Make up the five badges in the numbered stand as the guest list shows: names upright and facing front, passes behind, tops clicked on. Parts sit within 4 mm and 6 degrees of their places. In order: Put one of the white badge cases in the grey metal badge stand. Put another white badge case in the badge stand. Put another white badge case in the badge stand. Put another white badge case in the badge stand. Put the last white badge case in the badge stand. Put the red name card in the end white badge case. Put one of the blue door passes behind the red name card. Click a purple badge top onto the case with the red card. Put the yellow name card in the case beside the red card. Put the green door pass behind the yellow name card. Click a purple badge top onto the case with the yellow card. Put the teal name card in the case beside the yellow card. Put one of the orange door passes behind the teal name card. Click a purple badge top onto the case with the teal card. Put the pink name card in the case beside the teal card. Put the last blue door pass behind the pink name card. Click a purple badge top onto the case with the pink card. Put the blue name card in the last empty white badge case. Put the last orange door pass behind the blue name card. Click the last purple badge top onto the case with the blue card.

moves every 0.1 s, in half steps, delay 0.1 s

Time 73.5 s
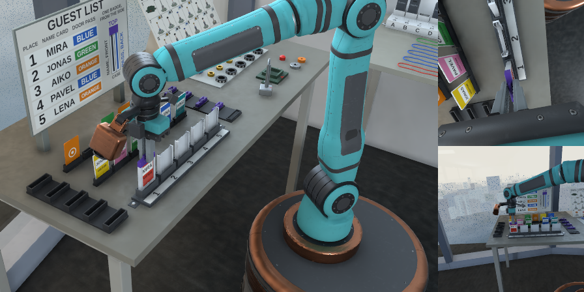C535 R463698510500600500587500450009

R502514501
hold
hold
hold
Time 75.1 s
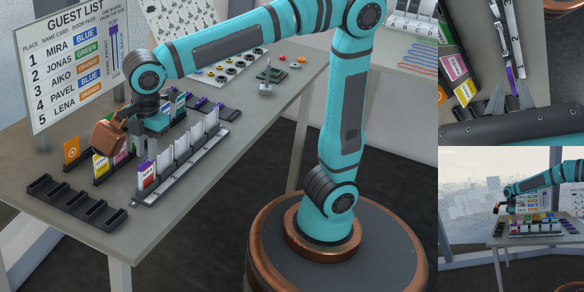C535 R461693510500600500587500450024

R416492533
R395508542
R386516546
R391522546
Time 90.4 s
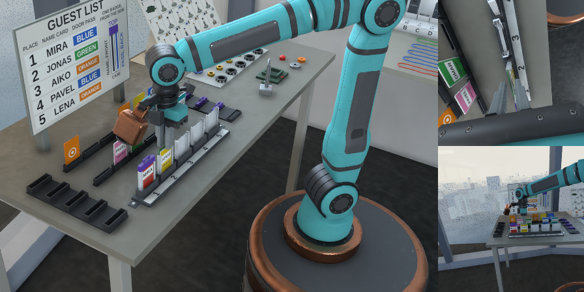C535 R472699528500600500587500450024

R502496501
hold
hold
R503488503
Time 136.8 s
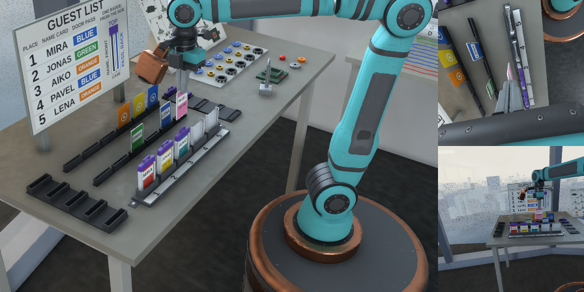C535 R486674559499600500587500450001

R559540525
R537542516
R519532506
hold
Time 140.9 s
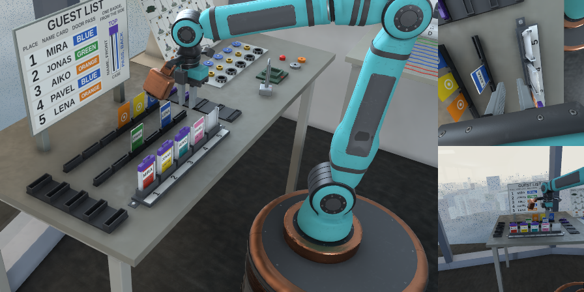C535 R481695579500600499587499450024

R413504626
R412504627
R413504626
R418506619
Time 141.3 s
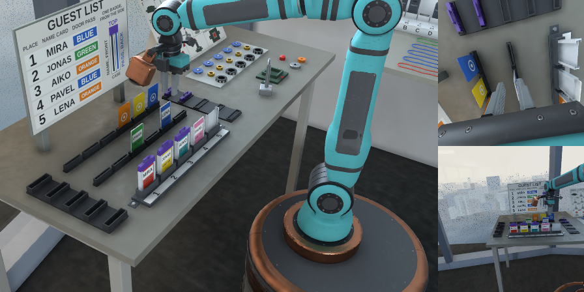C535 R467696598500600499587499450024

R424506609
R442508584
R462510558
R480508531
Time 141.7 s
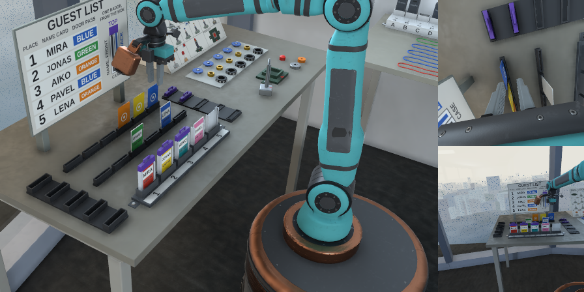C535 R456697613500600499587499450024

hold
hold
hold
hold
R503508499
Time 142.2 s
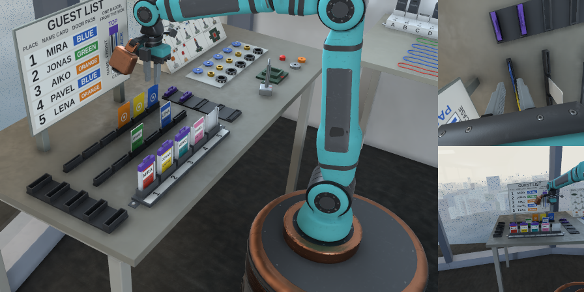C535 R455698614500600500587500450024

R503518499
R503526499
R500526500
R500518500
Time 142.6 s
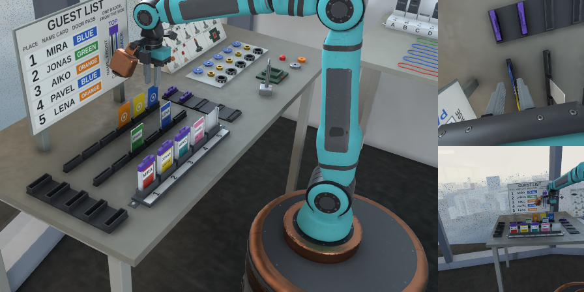C535 R455702614500600500587500450024

hold
R503502499
R503498499500500500476
hold
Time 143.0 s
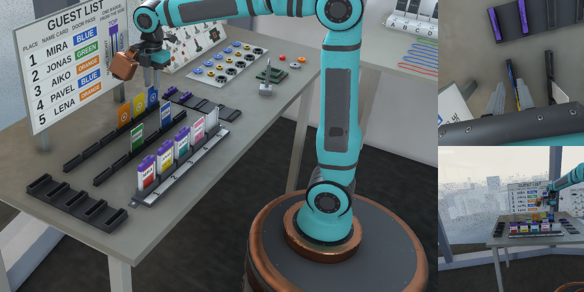C535 R455703614500600500587500450020

hold
hold
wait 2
R502476501
R503452499
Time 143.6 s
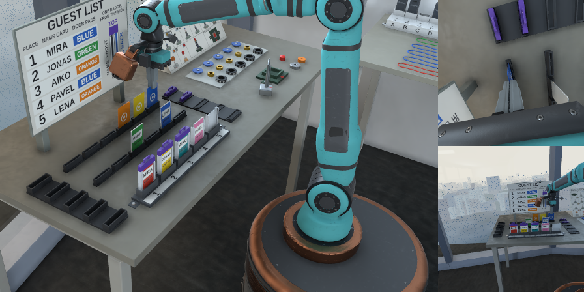C535 R455703614500600500587500450001

R504420495
R509398489
R519388476
R532390457
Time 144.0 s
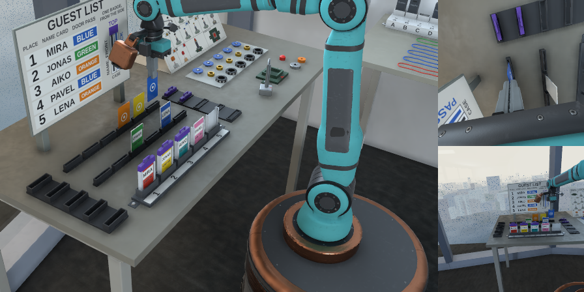C535 R456689613500600500587500450001

R553414429
R569442406
R582466387
R587482379
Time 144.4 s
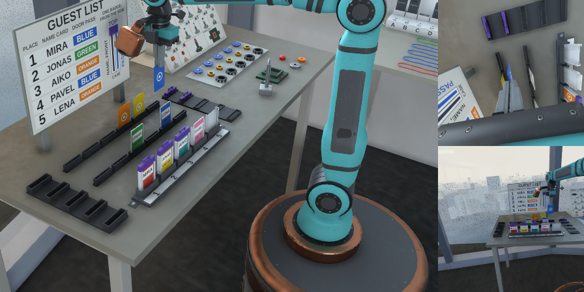C535 R465678601500600500587500450001

R589490375
R592492374
R592494374
R591494376
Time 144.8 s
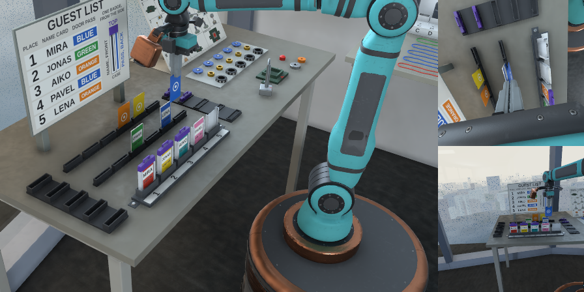C535 R479677582500600501587500450001

R584494386
R573496403
R553504429
R533512455
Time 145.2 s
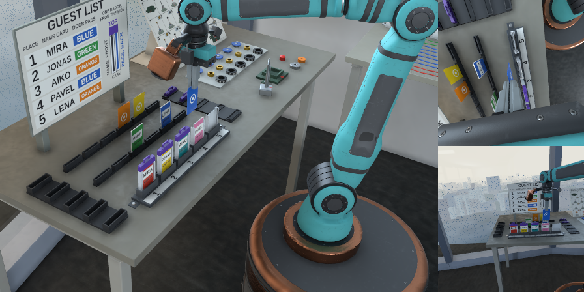C535 R491677566500600501587500450001

hold
hold
hold
hold
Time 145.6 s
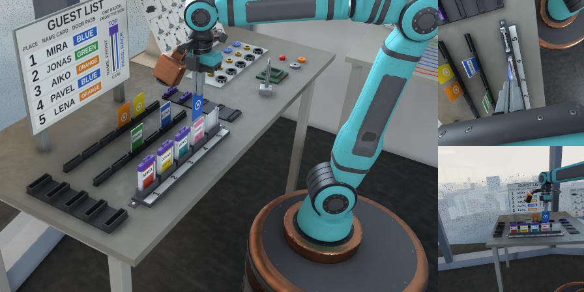C535 R493678563500600500587500450001

hold
R503512499
R503524499
R503530499
R503530499
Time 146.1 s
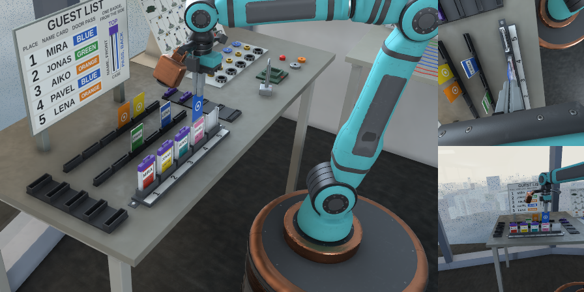C535 R493681563500600500587500450001

R502534501
R503542499
R503558499
R503566499
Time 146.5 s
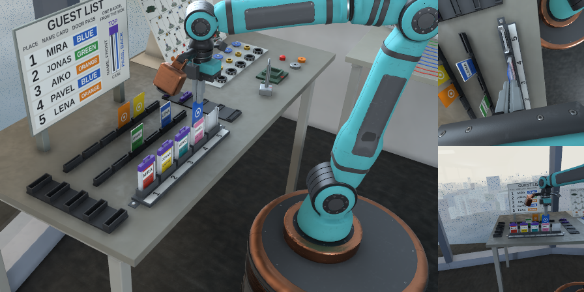C535 R493687563500600500587500450001

R503562499
R502552501
R502538501
R502528501
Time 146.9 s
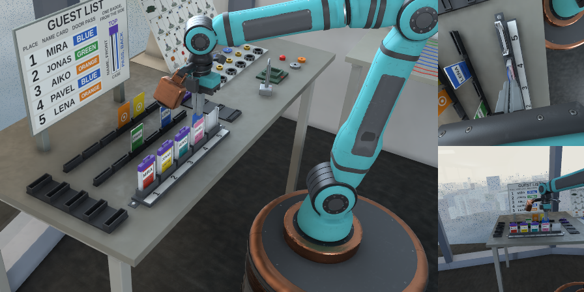C535 R493696563500600500587500450001

R503518499
hold
hold
hold
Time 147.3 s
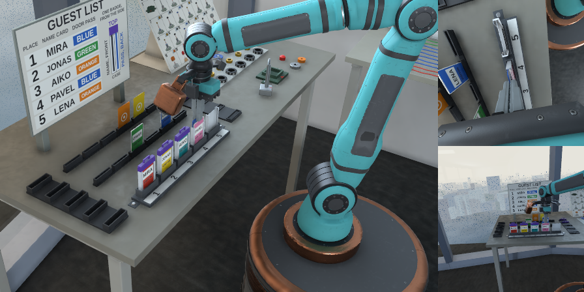C535 R493699563500600500587500450001

hold
R502498501500500500523
hold
hold
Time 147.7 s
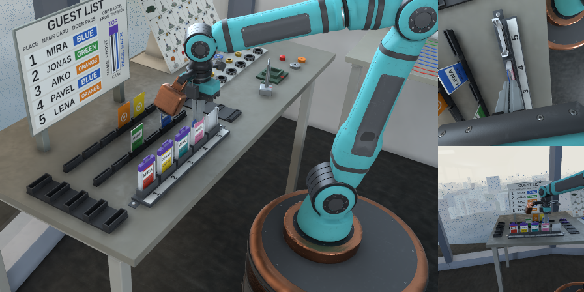C535 R493699563500600500587500450021

hold
hold
hold
R502488501
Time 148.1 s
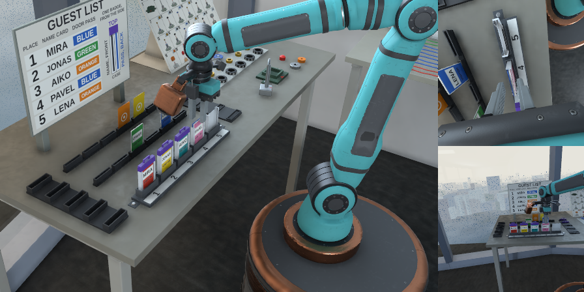C535 R493699563500600500587500450024

R501482507
R497478527
R494482554
R488492588
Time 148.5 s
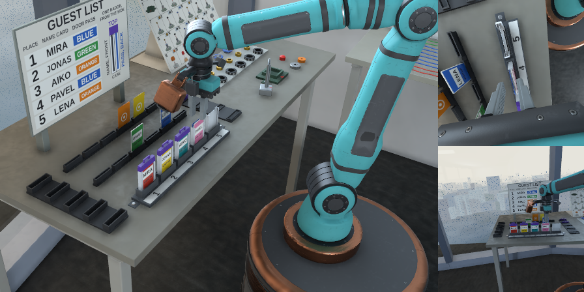C535 R492697566500600500587500450024

R486502614
R483514630
R482524636
R481530638
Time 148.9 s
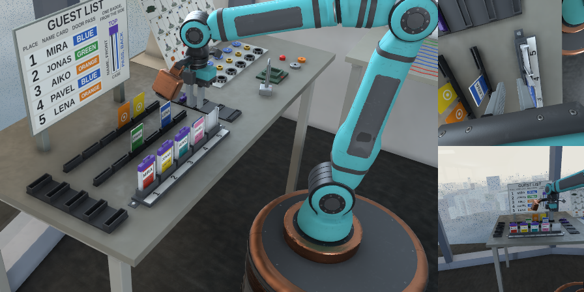C535 R489698584500600499587499450024

R481536638
R482536636
R482538636
R482536636
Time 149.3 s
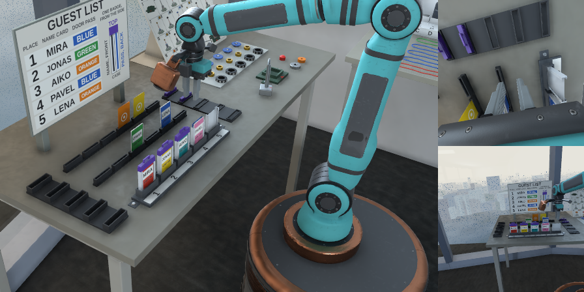C535 R486704605500600499587499450024

R482536636
R482536627
R486534614
R489530587
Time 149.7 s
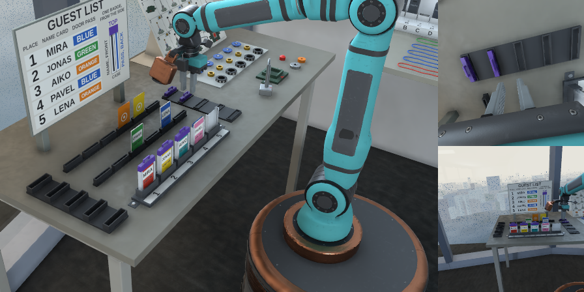C535 R483710625500600499587499450024

R492524558
R498516530
R499508513
hold
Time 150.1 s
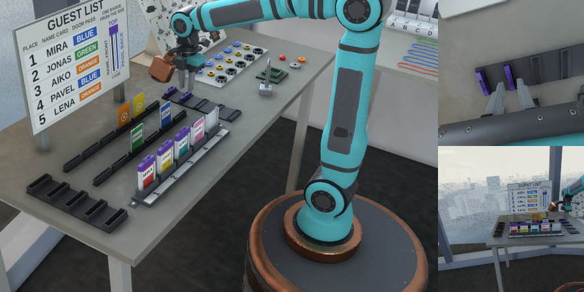C535 R482713632500600500587500450024

hold
hold
R501506498
R503514499
R503528499
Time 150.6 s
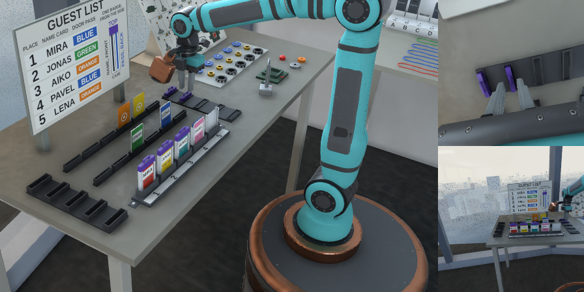C535 R481714633500600500587500450024

R503538499
R501536498
R500530500
hold
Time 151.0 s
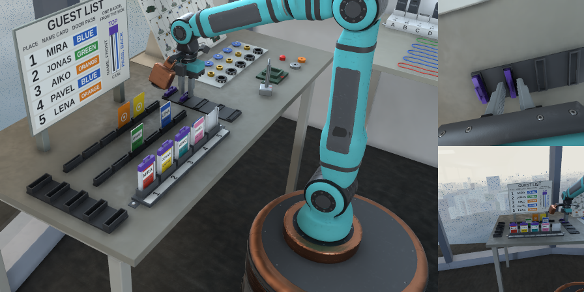C535 R481720633500600500587500450024

hold
hold
R501500498499500502476
hold
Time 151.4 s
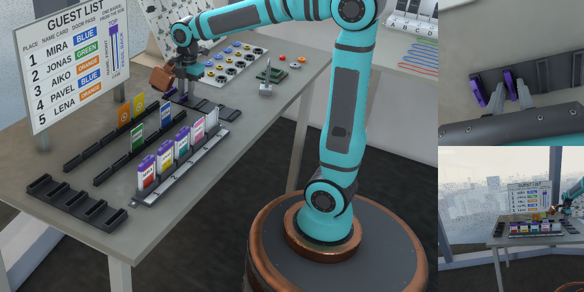C535 R481721633500600500587500450013

hold
R503498499500500500500
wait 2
R503486499
R501474498
R503454493
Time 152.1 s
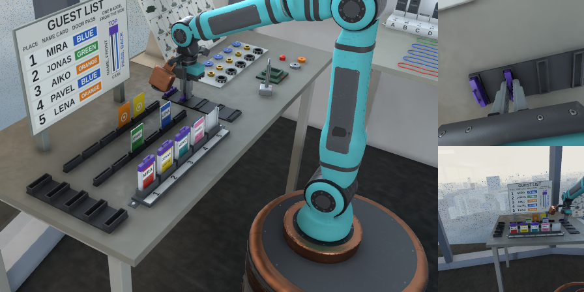C535 R481721633500600500587500450009

R503440482
R509436449
R514438412
R519444380
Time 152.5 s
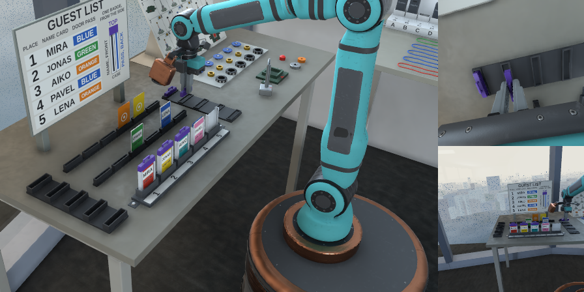C535 R482712629500600500587500450009

R523450362
R524454354
R526456350
R527456348
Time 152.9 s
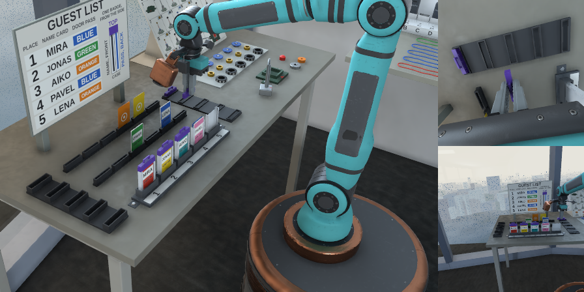C535 R485705608500600501587500450009

R527456348
R527458348
R526460350
R525468356
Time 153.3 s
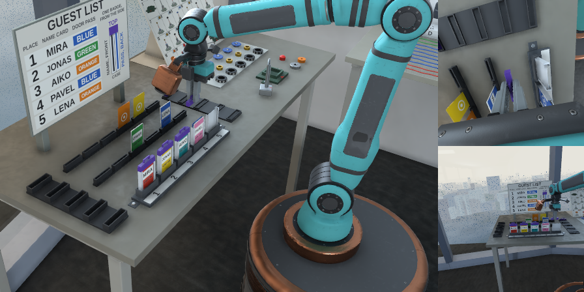C535 R489698585500600501587501450009

R524476369
R518492399
R512504431
R508510462
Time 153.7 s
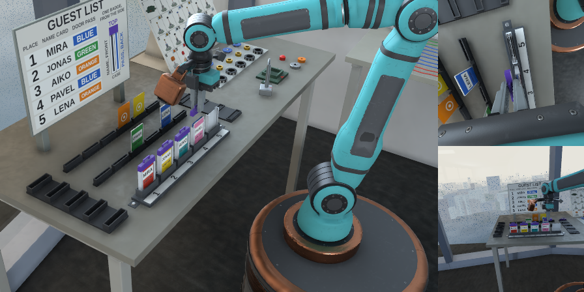C535 R493695566500600500587500450009

hold
hold
hold
hold
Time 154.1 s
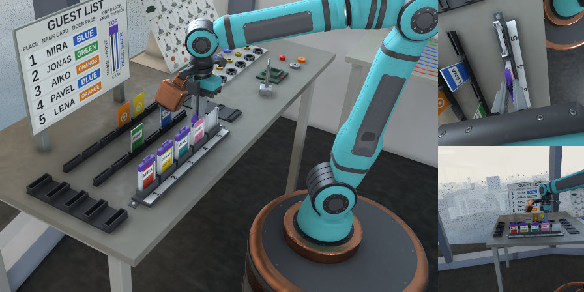C535 R493696563500600500587500450009

R502502501
R502506501
R502510501
R500514500
R500516500
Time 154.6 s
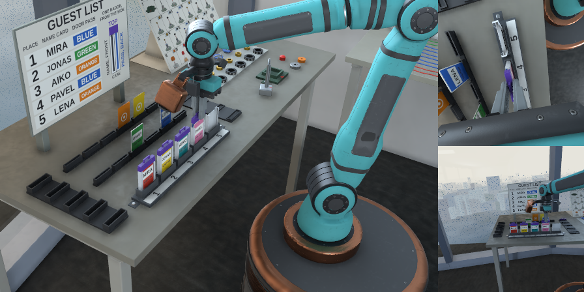C535 R493698563500600500587500450009

R503518499
R503520499
R503524499
R502524501
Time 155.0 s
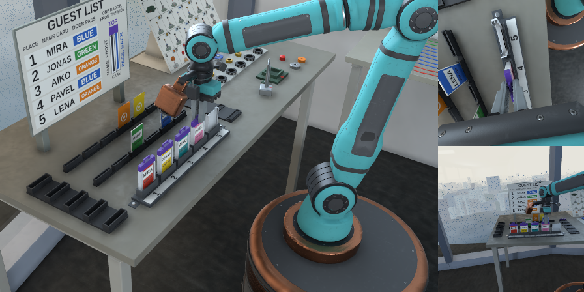C535 R493700563500600500587500450009

R502526501
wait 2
R503514499
R503502499
R503488499
R503476499
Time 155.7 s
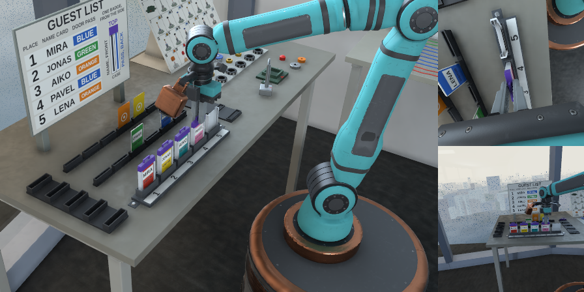C535 R493701563500600500587500450009

R503472499
hold
hold
hold
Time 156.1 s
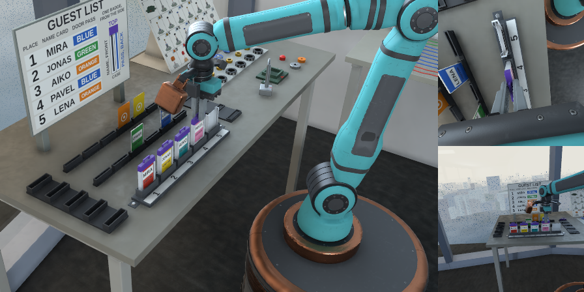C535 R493698563500600500587500450009

hold
hold
R502508501
R502516501
R502520501
